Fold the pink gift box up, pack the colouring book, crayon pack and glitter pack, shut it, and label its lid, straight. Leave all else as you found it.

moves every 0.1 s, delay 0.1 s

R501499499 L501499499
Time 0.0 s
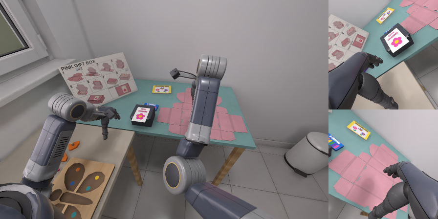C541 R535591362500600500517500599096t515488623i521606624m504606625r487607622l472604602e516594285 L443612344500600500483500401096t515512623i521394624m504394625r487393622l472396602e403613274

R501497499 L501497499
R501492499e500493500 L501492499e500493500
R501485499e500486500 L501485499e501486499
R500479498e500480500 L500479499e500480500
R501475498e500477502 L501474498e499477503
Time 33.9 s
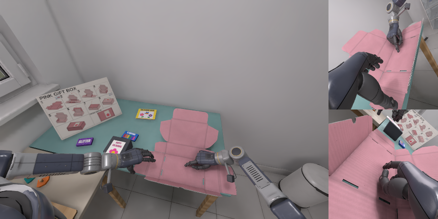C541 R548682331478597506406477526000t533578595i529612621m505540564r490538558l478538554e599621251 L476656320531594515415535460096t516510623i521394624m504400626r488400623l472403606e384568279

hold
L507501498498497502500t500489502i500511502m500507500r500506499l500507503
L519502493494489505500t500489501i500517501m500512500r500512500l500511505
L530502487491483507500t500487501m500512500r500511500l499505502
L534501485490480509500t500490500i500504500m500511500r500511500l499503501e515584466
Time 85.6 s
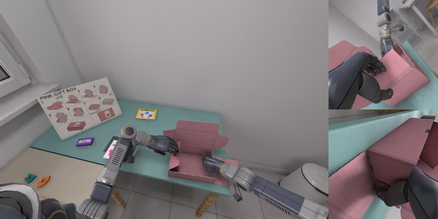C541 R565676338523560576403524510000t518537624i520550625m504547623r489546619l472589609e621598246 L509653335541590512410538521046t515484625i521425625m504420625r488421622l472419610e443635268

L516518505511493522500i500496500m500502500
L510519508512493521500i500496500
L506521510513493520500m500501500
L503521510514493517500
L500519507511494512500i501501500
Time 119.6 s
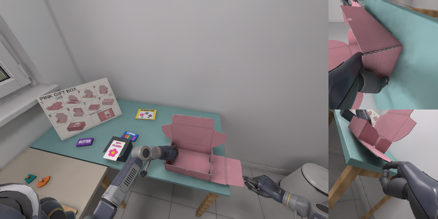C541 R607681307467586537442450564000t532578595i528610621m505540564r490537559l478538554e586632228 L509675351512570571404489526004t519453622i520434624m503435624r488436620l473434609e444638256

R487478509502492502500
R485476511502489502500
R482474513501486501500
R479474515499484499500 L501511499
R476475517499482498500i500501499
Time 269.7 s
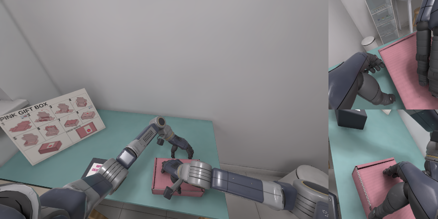C541 R508658305499600490441507580096t515488623i521601626m504606626r488607622l472604602e601608269 L525668337509594468401513510070t515496625i521410625m504411625r488410622l472408608e454621294

Re482534471
Re479531471
Re475529471
Rm501497500e472527471
Re470524472
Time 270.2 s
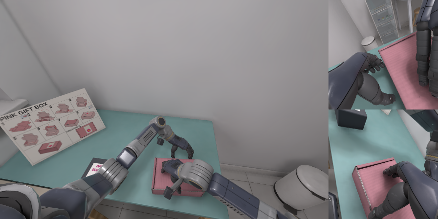C541 R508658305499600490441507580096t515488623i521601626m504606626r488607622l472604602e591625253 L525668337509594468401513510070t515496625i521410625m504411625r488410622l472408608e454621295

Re468521473
Re467518475
Rm501498501e467514477
Re469511480
Re472508484
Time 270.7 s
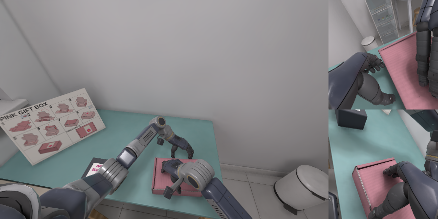C541 R508658305499600490440507580096t515488623i521601626m504606625r488607622l472604602e574636238 L525668337509594468401513510070t515496625i521410625m504411625r488410622l472408608e454621295

Re477505488
R501499498m500499501e487502495 L498495501t500494500i500508500m500508500r500508500l500507501
R501492497e500499506 L493486506t500490500i500512500m500512500r500512500l500512501
R502487497503503499500e498500498 L487479508501498499500t500490500i500512500m500512500r500512500l500512500
R502486496510507500500m500501499e473502467 L481479507503494498500t500491500i500510500r500510500l500509500
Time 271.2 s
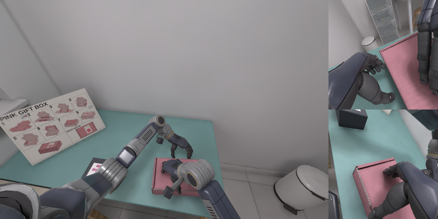C541 R508656305500599490440508580096t515488623i521601626m504605626r488607622l472604602e565638233 L524666338509594468401513510058t515491625i521417625m504418625r488417622l473416610e454621295

R501488493515510501500m500502499e447498439 L476483504505490497500t500492500i500505500m500505500r500505500l500504500
R502491492517511500500e444488429 L473486501506487496500t500498500i500504500m500504500r500503500l500503500
R504494492517511499500e457479433 L472489500507486496500t500496500
R505499493517511499500e472473440 L470489500508484496500t500495499i500504500r500501500
R505505494516511500500e481471447 L466488500509481495500t500498500i501500500
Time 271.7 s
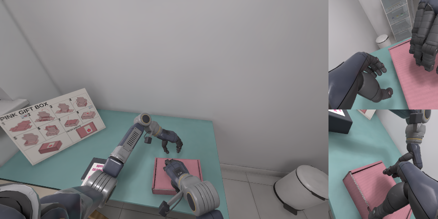C541 R510651303499599515455486588096t515488623i521601626m504606625r488607622l472604602e544633205 L512657341520596480402519492039t515481625i521428625m504427625r488426622l472425609e445628285

R503513495511507500500e489477463 L464487500509480494500i500499500
R501521498506503499500e496488482 L463487499509480495500t500501500
R501521505 L464488499510480495500
R502517511501501500500 L464489498510480495500
R502510517 L465490494509481495500
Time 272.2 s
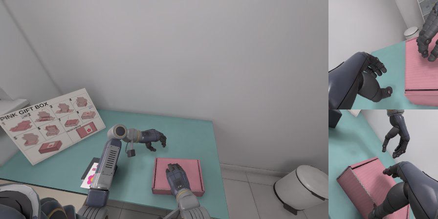C541 R511658303502595532465471589096t515488623i521601626m504606625r488607622l472604602e538624189 L493650343533594507414533462036t515479625i521428625m504428625r488427622l472425609e444637261

R501505520 L465491488508483495500
R500501522 L465494481507485496500
R501499524 L465497475505486497500
R501499524 L465499470505487497500
R501499524t500503501 L466499467505488497500
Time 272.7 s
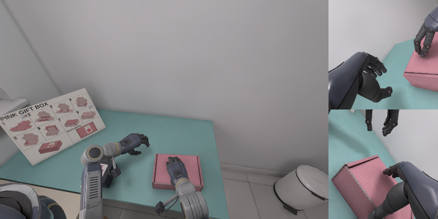C541 R512661315503595532465471589096t515486622i521601626m504606625r488607622l472604602e541632202 L473646336534589531433546442036t515479624i521428625m504428625r488427622l472425609e456638239

R501490512 L466500466504488498500
R501476497 L466500466504488498500
R501465492500498500500t499503501 L465500466504488497500
R504461497499496499500t499500500 L465500466505488497500
R515471504495491497500 L466500467505488497500
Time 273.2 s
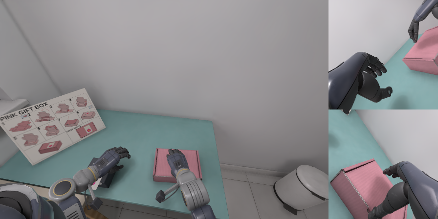C541 R512652319502595532464471589096t515489623i521601626m504606625r488607622l472604602e547636211 L453645319529583547451555433036t515479624i521428625m504428625r488427622l472425609e474632225

R528486507491483495500 L466500468504488497500
R536496508490477494500t500499500 L466500468504488497500e513498512
R538499507489475493500 L466500467505488497500
R538501507488474493500e550490546 L465500466505488497500
R538501507488474493500e551483544 L465500467504488497500
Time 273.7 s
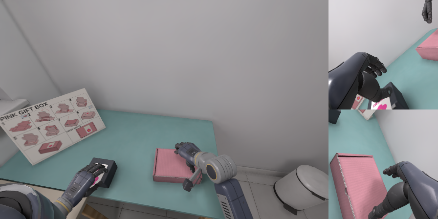C541 R527645322504598519435488575096t515488623i521601626m504607625r488607622l472604602e565638233 L434645301521577560471564429036t515479624i521428625m504428625r488427622l472425609e483629228

R538501507489475493500e545479540 L465500468504488497500
R537501508489475493500e543474538 L466501470505489497500
R537501507488475493500e538470536 L476507483504492498500
R537501507488475493500 L489513501502496499500
R526500505492483495500 L497512508
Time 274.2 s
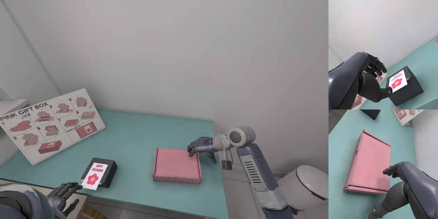C541 R548646326513599501408512536096t515488623i521601626m504607625r488607622l472604602e589626255 L417646287510571570489570430036t515479624i521428625m504428625r488427622l472425609e479633236

R511499502497493498500
hold
hold
hold
Le500500496
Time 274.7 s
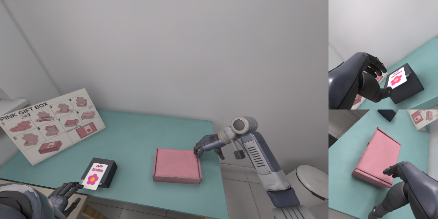C541 R555646327518598496404518520096t515488623i521601626m504607625r488607622l472604602e593620261 L416649289510571570489571430036t515479624i521428625m504428625r488427622l472425609e479633235

Le500498489
L500500500e500497484
Le499496482
L499500499e499496482
Le499496486
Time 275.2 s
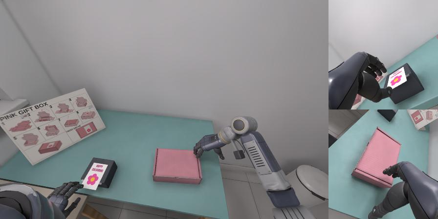C541 R555646327518598496404518520096t515488623i521601626m504607625r488607622l472604602e593620261 L416649289510571570489571430036t515479624i521428625m504428625r488427622l472425609e479631229

hold
hold
Rt500504501i500501500m500497500r500497500l500498501 L500507505502500499500t500497500i500502500m500503500r500503500l500502500
Rt500513502i500492500m500489500r500489500l500492504 L501514510504500499500t500495500m500501500r500504500l500504500
Rt500514501i500491500m500488500r500489500l500492504 L501517512505500499500t501481496i500509498m500505499
